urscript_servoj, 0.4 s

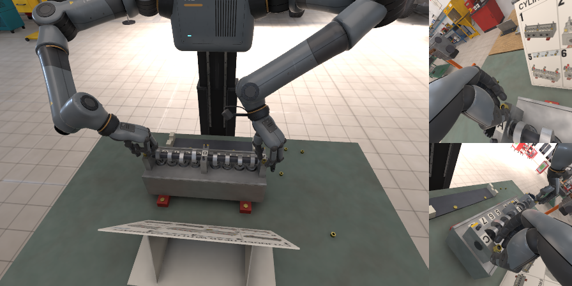R joints 48 73 -75 92 -56 60 80, 449 -200 199, 1 1 -100, -31 95 0, 19, tips 17 29 124, 25 65 124, 6 65 124, -13 42 61. L joints 82 61 -104 118 -131 82 -48, 450 193 200, 0 0 -100, -69 -73 0, 16, tips 17 -31 123, 25 -64 125, 6 -63 125, -13 -42 58. Torso joints 829. Base. Camera 912 87 704, -72 -8 -69, -9 100 -2
servoj([0.8385, 1.2728, -1.3011, 1.6004, -0.9730, 1.0441, 1.4044]) # right
rq_move(205) # right
set_thumb([0.017, 0.029, 0.124]) # right
set_index([0.025, 0.065, 0.124]) # right
set_middle([0.006, 0.065, 0.124]) # right
set_ring([-0.013, 0.042, 0.061]) # right
servoj([1.4377, 1.0654, -1.8081, 2.0595, -2.2796, 1.4383, -0.8368]) # left
rq_move(214) # left
set_thumb([0.017, -0.031, 0.123]) # left
set_index([0.025, -0.064, 0.125]) # left
set_middle([0.006, -0.063, 0.125]) # left
set_ring([-0.013, -0.042, 0.058]) # left
set_torso([0.829])
set_base([0.000, 0.000, 0.0000])

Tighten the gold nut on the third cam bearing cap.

servoj([1.0339, 1.0221, -1.4002, 1.3665, -1.1540, 1.5345, 0.8297]) # right
rq_move(204) # right
set_ring([-0.013, 0.041, 0.066]) # right
servoj([1.3014, 0.8938, -1.6259, 1.6999, -1.8900, 1.7428, -0.3189]) # left
rq_move(208) # left
set_thumb([0.017, -0.030, 0.123]) # left
set_middle([0.006, -0.064, 0.125]) # left
set_ring([-0.013, -0.040, 0.065]) # left
set_torso([0.831])
set_base([0.000, 0.000, -0.0003])
